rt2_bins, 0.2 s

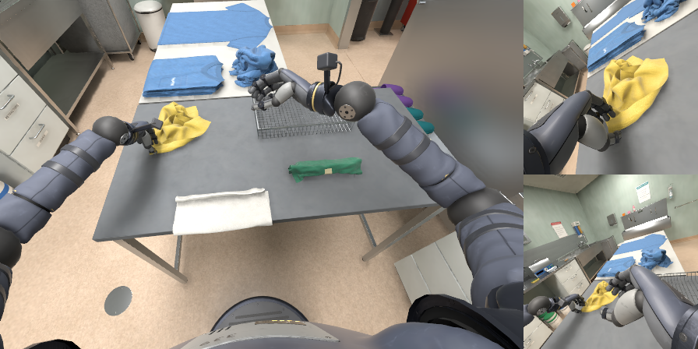R 575 -40 1121, 7 88 -47, 98 1 18, 30, tips 15 24 125, 21 70 126, 4 69 125, -13 70 122, -27 71 109. L 679 308 882, 9 -6 -99, -98 -17 -8, 27, tips 15 -26 125, 21 -68 125, 4 -68 125, -13 -68 122, -28 -70 109. Base. Head -6 54. Camera 123 -7 1441, 58 -6 -81, -10 -99 0

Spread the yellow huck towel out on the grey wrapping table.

0 128 128 128 128 128 128 175 128 128 128 128 128 128 128 128 128 128 128 128 128 128 128 128 128 122 128 126 130 182 128 128 128 128 128 128 128 128 128 128 128 128 128 128 128 128 128 128 128 128
